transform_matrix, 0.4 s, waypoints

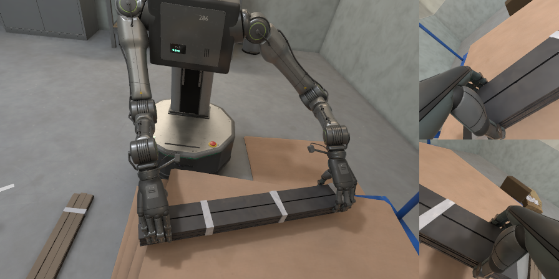R 750 10 387, -1 14 -99, 96 29 3, 101, tips 18 -2 149, 25 120 150, 4 114 150, -15 114 146, -33 124 121. L 564 620 388, 1 5 -100, -96 -29 -3, 98, tips 18 3 148, 25 -113 149, 5 -114 149, -15 -114 144, -33 -111 128. Camera 1204 98 1125, -77 3 -63, -5 99 12
right matrix: -0.293 0.956 -0.014 0.750 0.946 0.292 0.144 0.010 0.142 0.029 -0.989 0.387; gripper: 0.101; thumb: 0.018 -0.002 0.149; index: 0.025 0.120 0.150; middle: 0.004 0.114 0.150; ring: -0.015 0.114 0.146; little: -0.033 0.124 0.121
left matrix: 0.288 -0.957 0.015 0.564 -0.956 -0.287 0.053 0.620 -0.046 -0.029 -0.999 0.388; gripper: 0.098; thumb: 0.018 0.003 0.148; index: 0.025 -0.113 0.149; middle: 0.005 -0.114 0.149; ring: -0.015 -0.114 0.144; little: -0.033 -0.111 0.128

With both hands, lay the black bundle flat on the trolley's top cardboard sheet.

right matrix: -0.296 0.955 -0.004 0.788 0.945 0.293 0.145 0.066 0.140 0.040 -0.989 0.354; gripper: 0.086; thumb: 0.017 0.024 0.150; index: 0.025 0.110 0.152; middle: 0.005 0.102 0.149; ring: -0.014 0.108 0.146
left matrix: 0.291 -0.956 0.031 0.600 -0.955 -0.289 0.064 0.675 -0.052 -0.048 -0.997 0.355; gripper: 0.084; thumb: 0.016 -0.027 0.148; index: 0.024 -0.097 0.150; middle: 0.005 -0.106 0.149; ring: -0.015 -0.110 0.145
